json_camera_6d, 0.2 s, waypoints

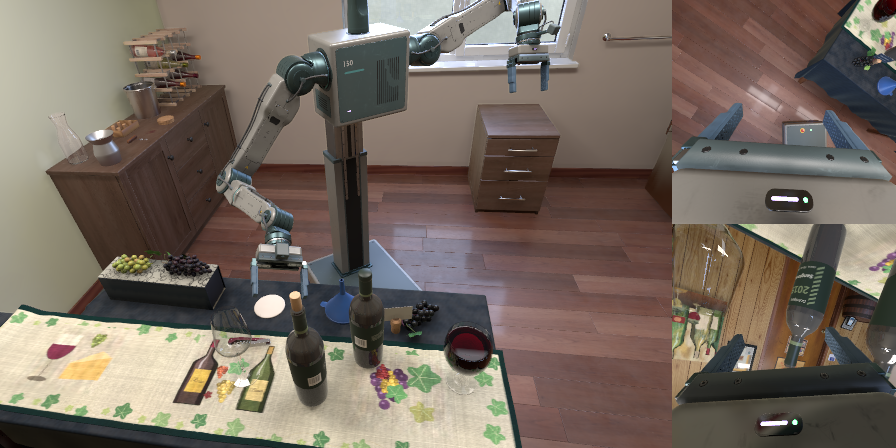R -134 165 961, 12 82 -56, 94 10 34, 110. L 594 -420 1227, 10 98 18, -94 15 -29, 110. Camera 923, -7 -81 -59
{"right": {"position": [-0.134, 0.165, 0.961], "rotation": [-0.335, 0.560, 0.758, 0.935, 0.097, 0.341], "gripper": 0.110}, "left": {"position": [0.594, -0.420, 1.227], "rotation": [0.315, 0.139, -0.939, -0.944, 0.148, -0.295], "gripper": 0.110}}

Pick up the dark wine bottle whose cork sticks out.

{"right": {"position": [-0.105, 0.177, 0.977], "rotation": [-0.111, 0.588, 0.801, 0.987, -0.027, 0.157], "gripper": 0.110}, "left": {"position": [0.594, -0.420, 1.226], "rotation": [0.314, 0.137, -0.939, -0.944, 0.148, -0.294], "gripper": 0.110}}
